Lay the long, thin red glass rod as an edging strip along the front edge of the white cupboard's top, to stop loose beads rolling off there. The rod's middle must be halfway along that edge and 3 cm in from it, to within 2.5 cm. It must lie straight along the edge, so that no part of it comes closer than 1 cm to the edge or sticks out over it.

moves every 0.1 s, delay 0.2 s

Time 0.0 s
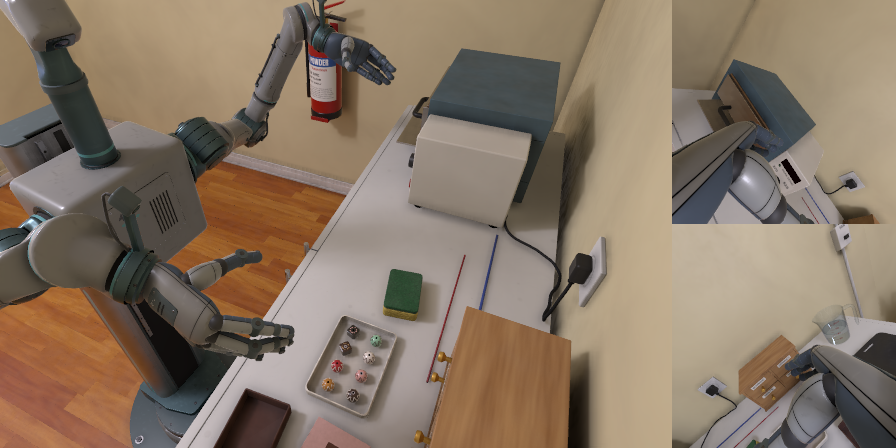C543 R482604324580537547543520412093t515490622i521603619m504605623r487605619l472601598e353599294 L523598476536523410413472458093t515510622i521397619m504395623r487394619l472398598e439655513

hold
R500498500 L500498500
R500492500e500492500 L500492500e500492500
R500484500e500484500 L500485500e499484500
R500478500e500479500 L500478500e500479500
R500474500e500477501 L500474500e503475501
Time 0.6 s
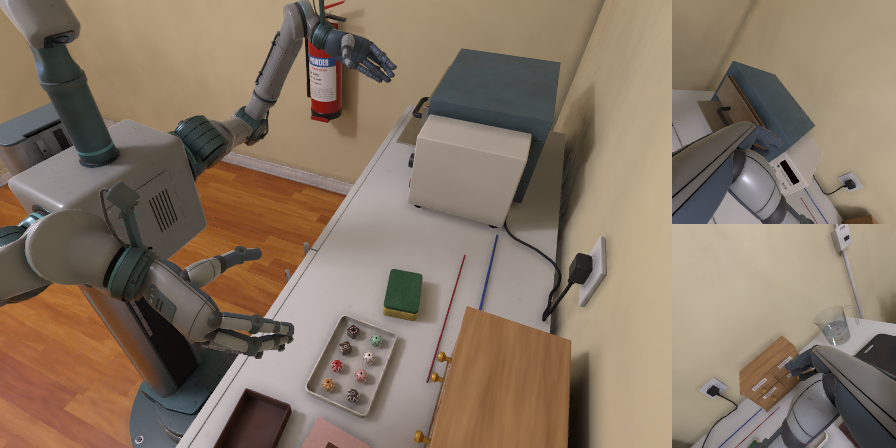C543 R482600324580537547543519412093t515490622i521603619m504605623r487605619l472601598e353596294 L524594476536523410413472459093t515510622i521397619m504395623r487394619l472398598e439651513

R500476500e500478501 L500476500e502477501
R500479500e500480500 L500480500e500480500
R500482500e500481500 L500481500e499481500
R500481500e500481500 L500481500e500481500
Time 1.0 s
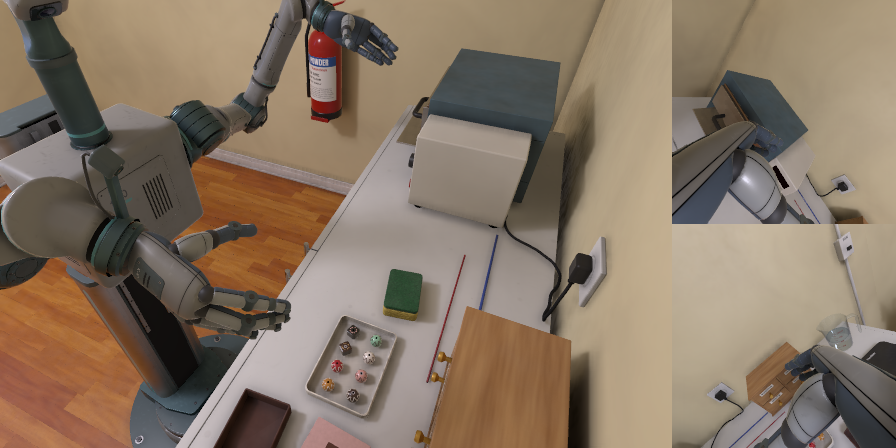C543 R482590324580537547543520412093t515490622i521603619m504605623r487605619l472601598e353586294 L523584476536523410413472459093t515510622i521397619m504395623r487394619l472398598e440641513

R500482500e500482500 L500482500e500482500
R500483500e500482500 L500482500e500483500
R500483500e500482500 L500482500e500482500
R500483500e500482499 L500483500e499482499
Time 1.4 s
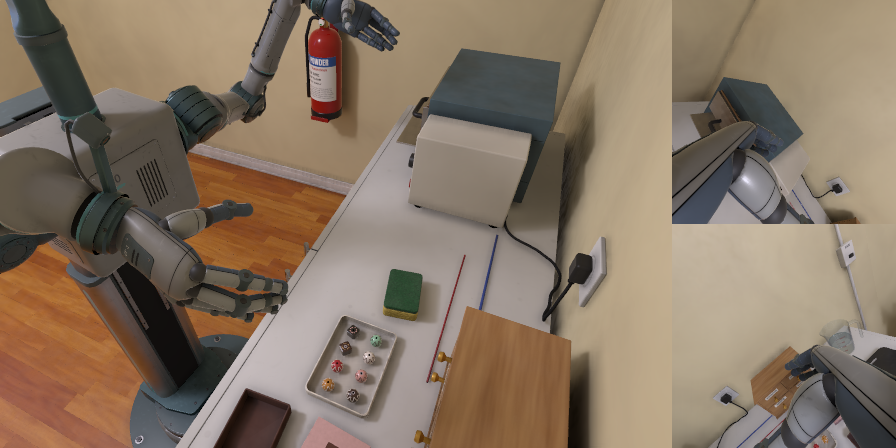C543 R482581324580537547543520412093t515490622i521603619m504605623r487605619l472601598e353578294 L523575476536523410413472458093t515510622i521397619m504395623r487394619l472398598e440633513

R500487500e500483498 L500487500e496485498
R500493500 L500493500
hold
hold
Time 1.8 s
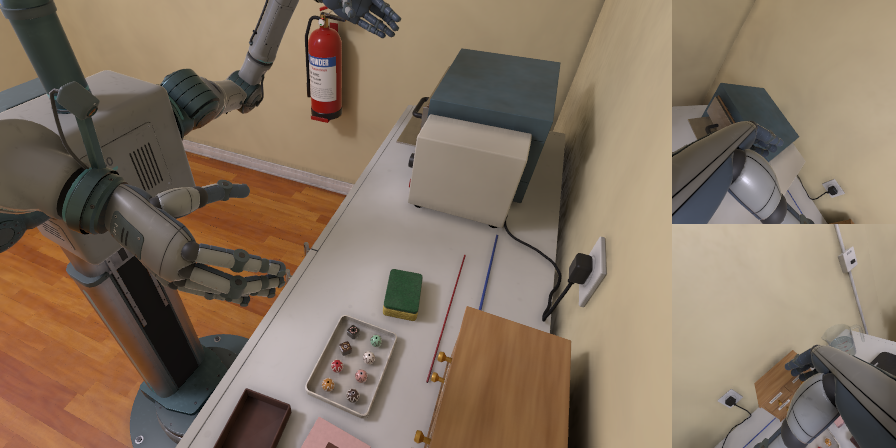C543 R482577324580537547543519412093t515490622i521603619m504605623r487605619l472601598e353571294 L523570476536523410413472458093t515510622i521397619m504395623r487394619l472398598e439627513

hold
hold
hold
Li499500500m500504501r500501500
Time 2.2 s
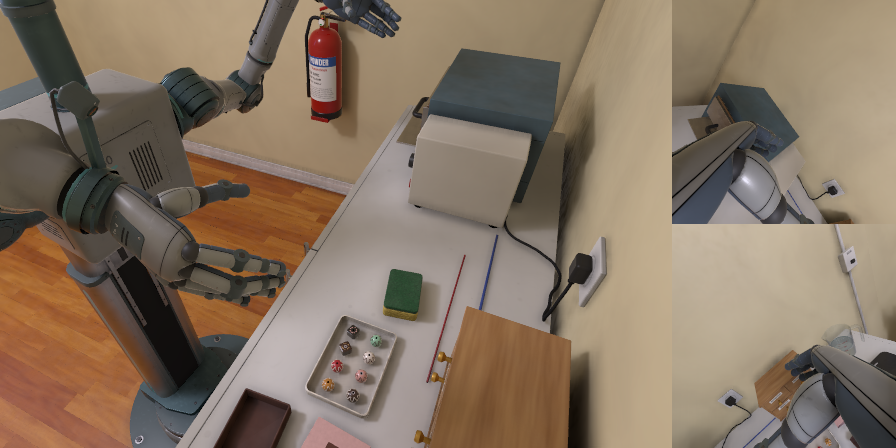C543 R482577324580537547543520412093t515490622i521603619m504605623r487605619l472601598e353572294 L523570476536523410413472458093t515510622i521397619m504395623r487394619l472398598e439627513

L500500500i497500500m500521500r500515503l500505503
Li496500500m501551487r500544498l502527507
Li495500500m502558471r503566474l506553497
Lm502544469r504557459l509559476
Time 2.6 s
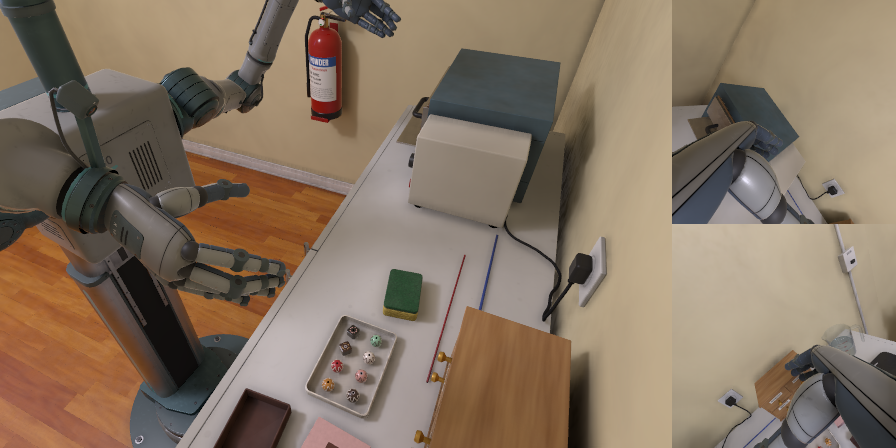C543 R482577324580537547543520412093t515490622i521603619m504605623r487605619l472601598e353572294 L523570476536523410413472459082t515510622i518397619m505430619r487423622l473414605e439627513

Lr503530465l507541470
Lr502509479l504517476
Lm500504493l502505491
L501500499t500495500i500504501r500502495l502503493
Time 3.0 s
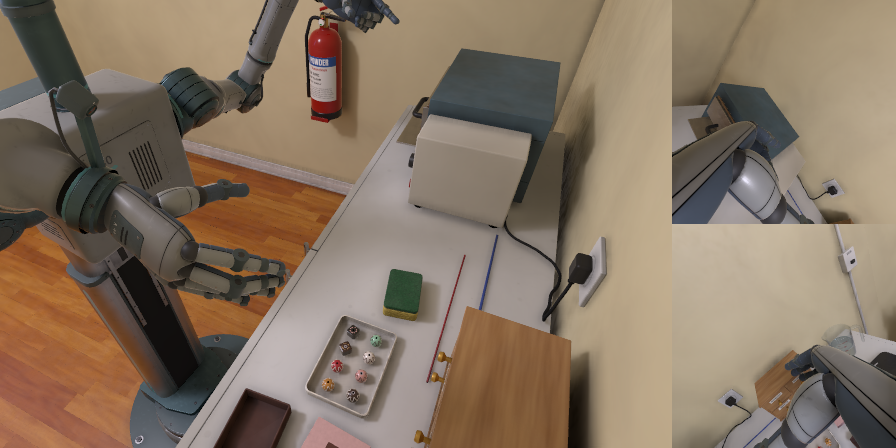C543 R482577324580537547543519412093t515490622i521603619m504605623r487605619l472601598e353572294 L523570476536523410413472458066t515510622i515397619m506461592r491467583l480465578e439627513

L503503491501501497500t500488500i500511503r500501497l502502495
L507506481503502494500t500488500i500510503
L512511472505502491500t500490499i500508502
L515515463506503489500t500490492i499509496
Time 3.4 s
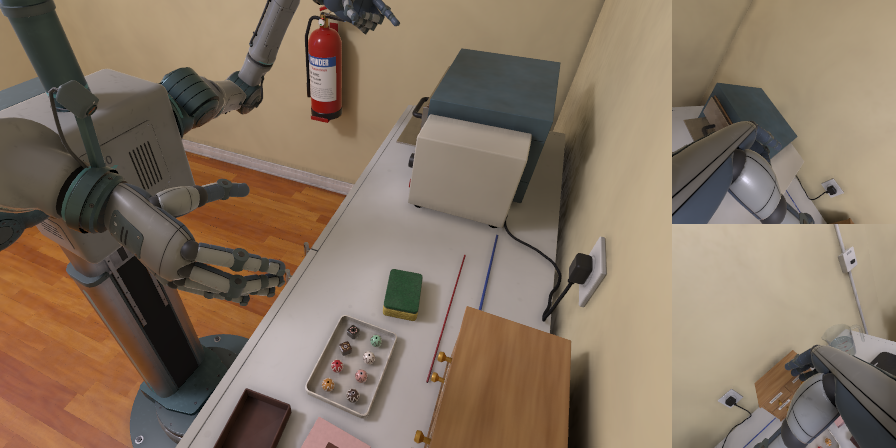C543 R482577324580537547543519412093t515490622i521603619m504605623r487605619l472601598e353572294 L526572470536524410411478459049t515499622i515406621m506464587r491469578l481468571e439629512

L516519458507504488500t500489486i501514484
L517523458509504488500t500490487e504513493
L518526458510504488500t501488489i502509487e506511493
L518527458511505489500t501488494i501509495e507506495
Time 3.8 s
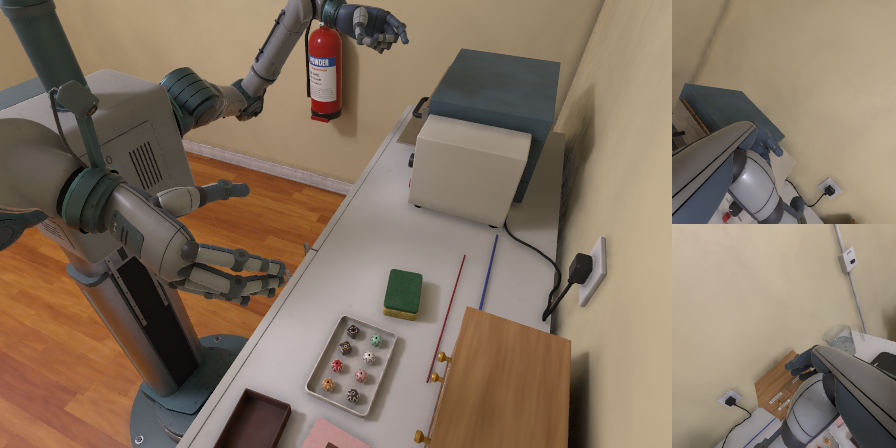C543 R482577324580537547543519412093t515490622i521603619m504605623r487605619l472601598e353572294 L533581453535529411407499463029t515486609i516421608m506464587r491469578l481468571e440633510

L517528460512505490500t502488496i501510499
L516530461513505491500t501489498i501512499
L516531462514506492500t500498500i500501500m500500499
L516531463514506493500t500499499i500503499m500501497r500501497l501500498
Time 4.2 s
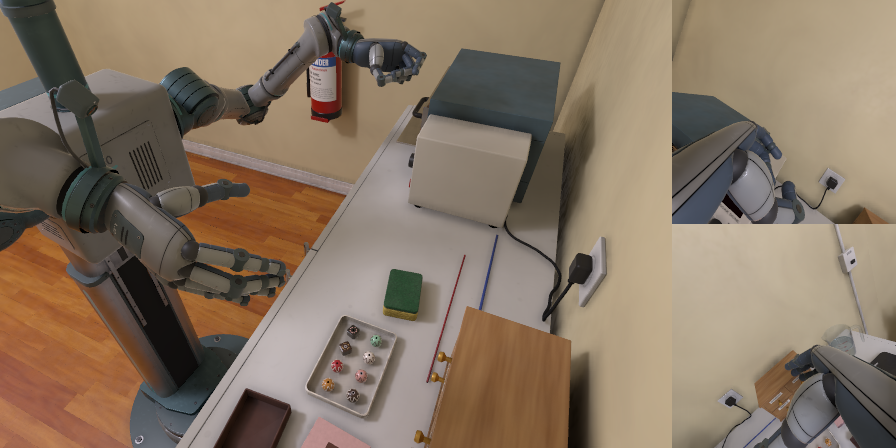C543 R482577324580537547543519412093t515490622i521603619m504605623r487605619l472601598e353571294 L540593437533539414406517472011t517473604i517431605m506464587r491469578l481468571e444634508

L517533463515506494500t500501500i500504500m500499500r500500499l501500500
L516533464516506494500t501499500i501505500r500499500e522481501
L516533467516507496500t500497500r500499501e525477499
L515532468516507497500t500498500m500500501
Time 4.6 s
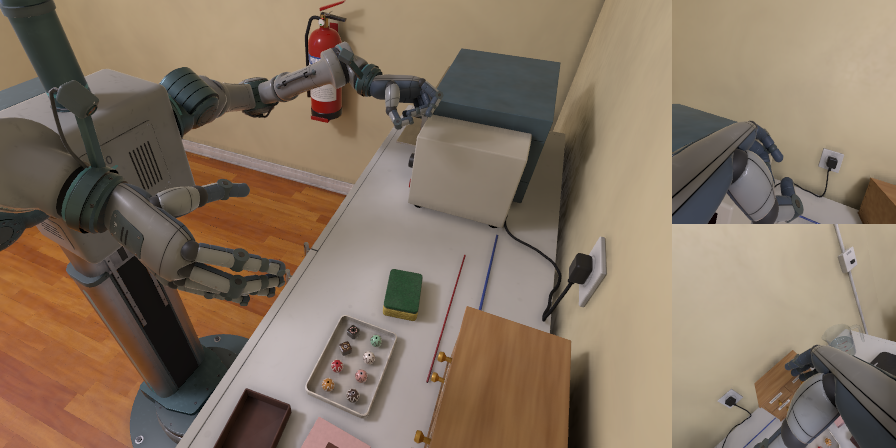C543 R482577324580537547543520412093t515490622i521603619m504605623r487605619l472601598e353572294 L546607421529555422406531487008t517472604i518435605m506464586r491469577l481468570e452627509

L515532469517507498500t500498499i500503498m500501499r500501499l501500499
L514532470517507499500t500498500i500501500m500501500r500501500l501500500
L514531471517507500500t500499499i500502499
L513531473517507501500t500499500i500499500m500499501
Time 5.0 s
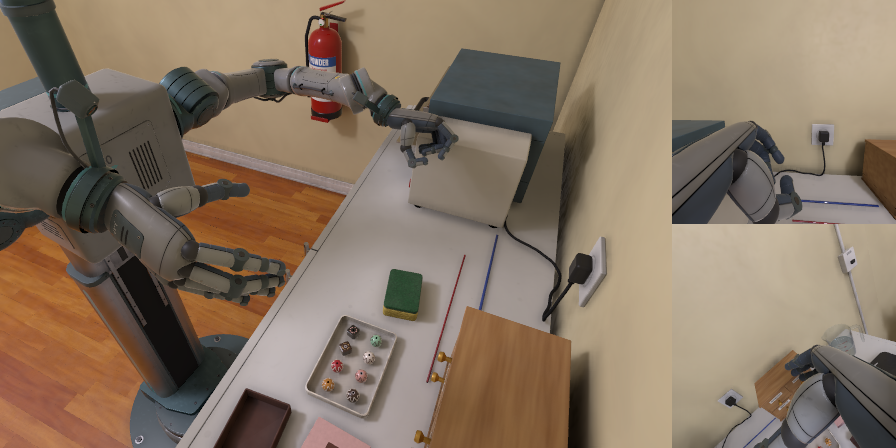C543 R482577324580537547543519412093t515490622i521603619m504605623r487605619l472601598e353571294 L553623407522574436407535508003t517469604i518437604m506464586r492469578l482468570e464611508

L513531474517506502500i500499500
L512530475517506503500
L511529475517506504500
L512529476517506504500
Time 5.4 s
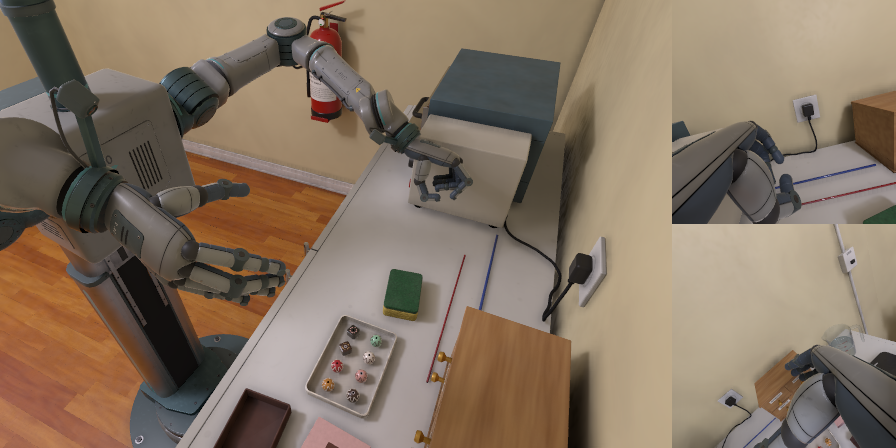C543 R482577324580537547543519412093t515490622i521603619m504605623r487605619l472601598e353571294 L558636398515587453407529524004t517468604i518436604m506464587r492469578l482468570e478585495

L512530477517506505500e523472446
L511529478517505505500e520483446
L510527480516503505500e517493449
L510526481515502505500
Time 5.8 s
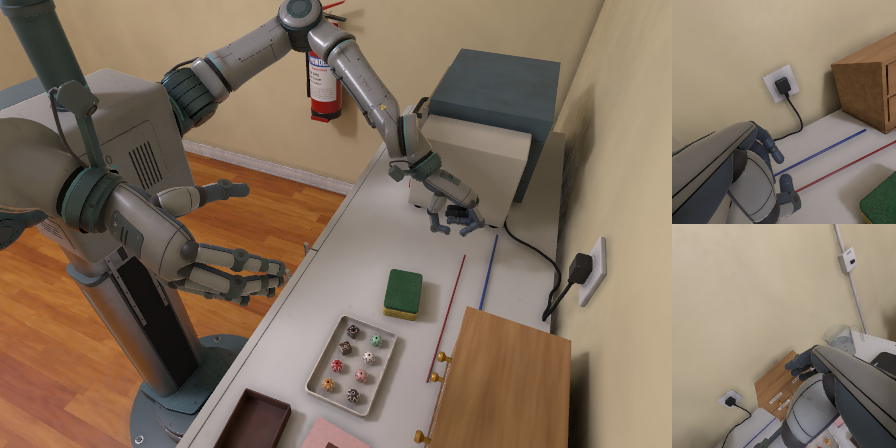C543 R482577324580537547543520412093t515490622i521603619m504605623r487605619l472602598e353571294 L563649389505597475408514537004t517468604i518436605m506463587r492469578l482468570e488572472

L508522485510502503500
L506519488505501501500
L504511495
hold
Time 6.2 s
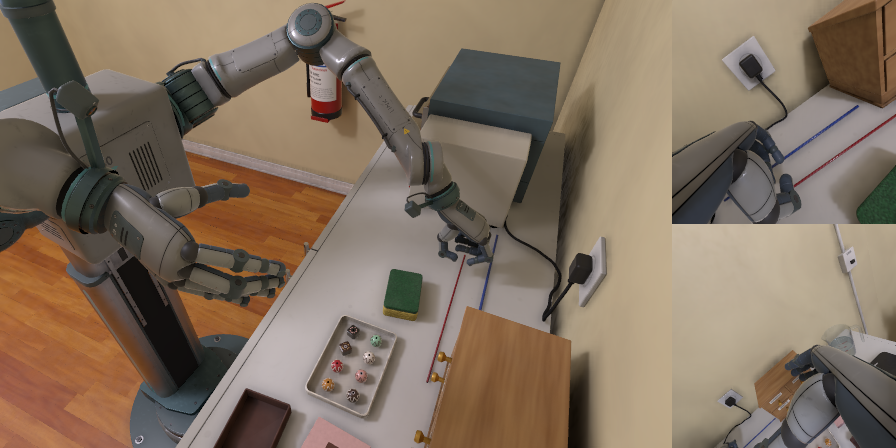C543 R482577324580537547543520412093t515490622i521603619m504605623r487605619l472602598e353572294 L566659382499600491409503541004t517468604i518436605m506463587r492469578l482468570e493574457

L500500500
hold
L500500500
Le502508508
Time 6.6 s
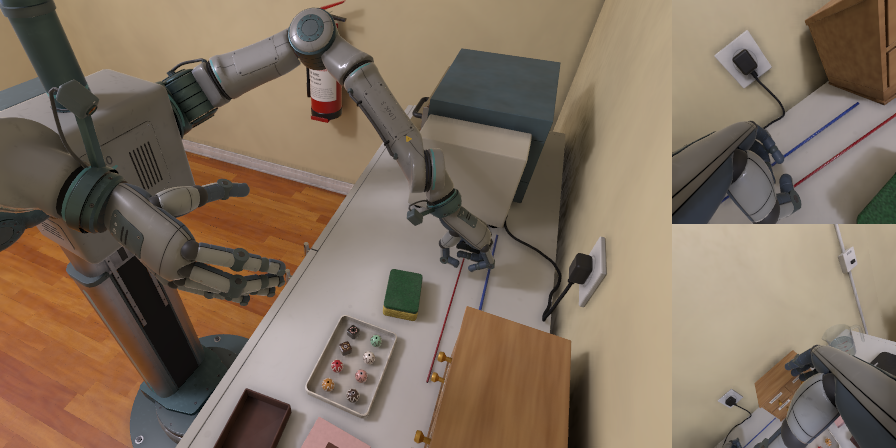C543 R482577324580537547543519412093t515490622i521603619m504605623r487605619l472602598e353572294 L566660382500600491409503541004t517468604i518436605m506463587r492469578l482468570e494574456

Le504516514
Le504519514
L500500500e503519512
Le503521512
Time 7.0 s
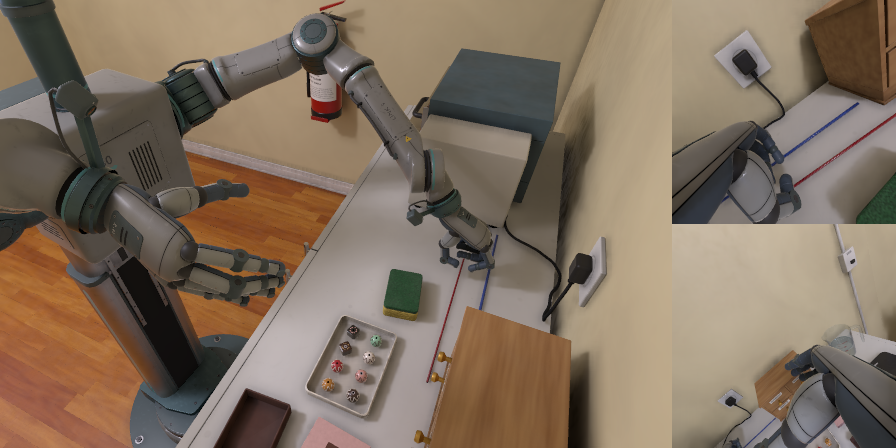C543 R482577324580537547543520412093t515490622i521603619m504605623r487605619l472602598e353572294 L566660382500600491409503541004t517468604i518436605m506463587r492469578l482468570e495579460

Le502518510
hold
hold
hold
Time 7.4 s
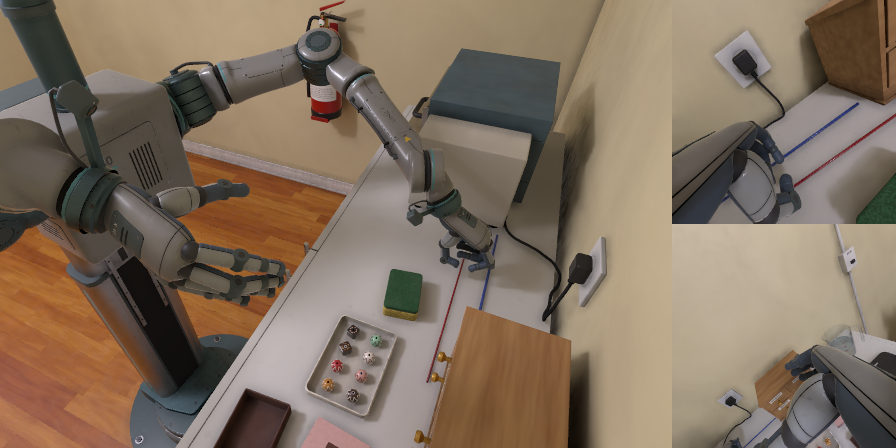C543 R482577324580537547543520412093t515490622i521603619m504605623r487605619l472602598e353572294 L566660382500600491409503541004t517468604i518436605m506463587r492469578l482468570e496586464

L500500500
hold
L501501500
L501508499500500501500
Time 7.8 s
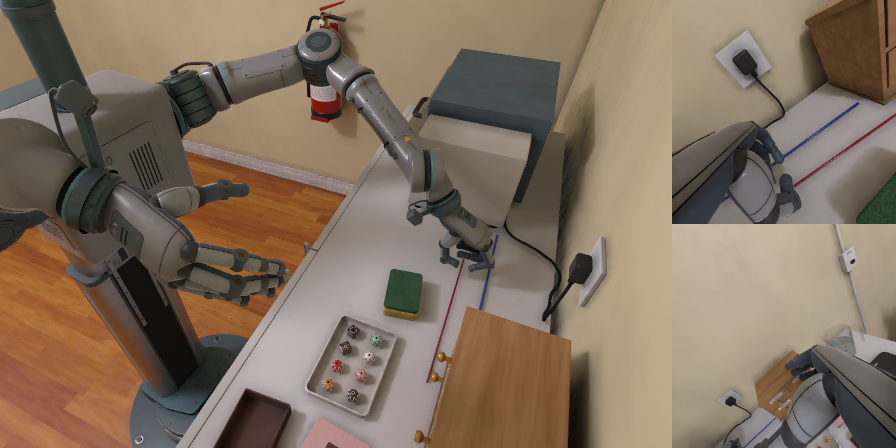C543 R482577324580537547543519412093t515490622i521603619m504605623r487605619l472602598e353572294 L566660382500600491409503541004t517468604i518436605m506463587r492469578l482468570e496586464

L501515498
L501520498
L501520499
L500518500
